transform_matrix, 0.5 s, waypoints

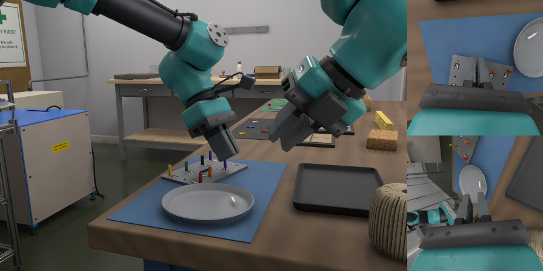R 702 -133 113, -12 67 -73, 57 -55 -61, 14. L 790 22 43, 1 -54 -84, -100 -4 1, 4. Camera 249 -349 224, 77 60 -22, 62 -79 -2
right matrix: 0.813 0.569 -0.125 0.702 0.490 -0.552 0.675 -0.133 0.315 -0.609 -0.727 0.113; gripper: 0.014
left matrix: 0.038 -0.999 0.010 0.790 -0.842 -0.038 -0.538 0.022 0.538 0.012 -0.843 0.043; gripper: 0.004

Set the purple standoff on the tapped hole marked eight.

right matrix: 0.813 0.569 -0.125 0.702 0.490 -0.552 0.675 -0.133 0.315 -0.610 -0.727 0.113
left matrix: -0.194 -0.974 -0.117 0.788 -0.842 0.226 -0.490 0.020 0.503 0.003 -0.864 0.046; gripper: 0.000
